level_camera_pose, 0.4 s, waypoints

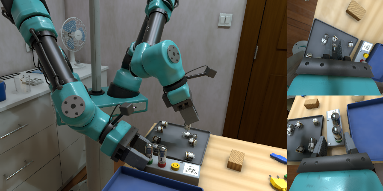R 19 330 474, 87 41 -28, -30 0 -95, 49. L 149 268 585, 50 86 -7, -15 1 -99, 18. Camera 1253, 1 34 94, 100 -4 0
R505583369587541472470500405049 L537567396550586493485501401018

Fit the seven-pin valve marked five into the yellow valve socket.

R505582369587541472470500405039 L527564377541586470442499419000
